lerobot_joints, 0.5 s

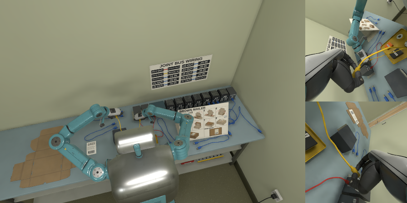R joints 68 35 -71 99 66 -55 -25, 527 -75 129, 31 -7 -95, 20 98 0, 2, tips 18 34 106, 19 57 108, 7 44 63. L joints 114 46 -83 115 100 -63 -14, 441 93 372, 33 5 -94, -15 99 1, 2, tips 20 -34 106, 19 -56 108, 7 -45 63. Torso joints 353. Base. Camera -398 -6 1492, 62 -13 -78, -27 -96 -5
{"right_j1.pos": 68.5, "right_j2.pos": 35.1, "right_j3.pos": -71.1, "right_j4.pos": 98.6, "right_j5.pos": 66.0, "right_j6.pos": -55.0, "right_j7.pos": -25.0, "right_grip.pos": 2, "right_thumb_x.pos": 17.9, "right_thumb_y.pos": 34.1, "right_thumb_z.pos": 106.0, "right_index_x.pos": 18.6, "right_index_y.pos": 56.9, "right_index_z.pos": 107.6, "right_middle_x.pos": 6.5, "right_middle_y.pos": 44.3, "right_middle_z.pos": 63.3, "left_j1.pos": 114.2, "left_j2.pos": 45.7, "left_j3.pos": -82.7, "left_j4.pos": 115.0, "left_j5.pos": 100.5, "left_j6.pos": -63.4, "left_j7.pos": -14.2, "left_grip.pos": 2, "left_thumb_x.pos": 19.8, "left_thumb_y.pos": -33.9, "left_thumb_z.pos": 106.2, "left_index_x.pos": 18.6, "left_index_y.pos": -56.5, "left_index_z.pos": 107.6, "left_middle_x.pos": 6.5, "left_middle_y.pos": -44.6, "left_middle_z.pos": 63.1, "t1.pos": 352.6, "forward.pos": 0.0, "left.pos": 0.0, "turn_left.pos": 0.0}

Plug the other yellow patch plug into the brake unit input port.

{"right_j1.pos": 64.7, "right_j2.pos": 34.5, "right_j3.pos": -70.8, "right_j4.pos": 82.8, "right_j5.pos": 81.4, "right_j6.pos": -48.7, "right_j7.pos": -55.5, "right_grip.pos": 0, "right_thumb_x.pos": 18.7, "right_thumb_y.pos": 44.0, "right_thumb_z.pos": 100.8, "right_index_x.pos": 20.5, "right_index_y.pos": 46.1, "right_index_z.pos": 101.5, "right_middle_x.pos": 6.6, "right_middle_y.pos": 44.3, "right_middle_z.pos": 63.2, "left_j1.pos": 119.2, "left_j2.pos": 32.0, "left_j3.pos": -86.5, "left_j4.pos": 103.2, "left_j5.pos": 92.1, "left_j6.pos": -65.5, "left_j7.pos": 3.1, "left_grip.pos": 0, "left_thumb_x.pos": 20.2, "left_thumb_y.pos": -43.9, "left_thumb_z.pos": 101.3, "left_index_x.pos": 20.5, "left_index_y.pos": -45.4, "left_index_z.pos": 100.5, "left_middle_x.pos": 6.5, "left_middle_y.pos": -44.6, "left_middle_z.pos": 63.0, "t1.pos": 352.0, "forward.pos": -0.1, "left.pos": 0.2, "turn_left.pos": 0.0}
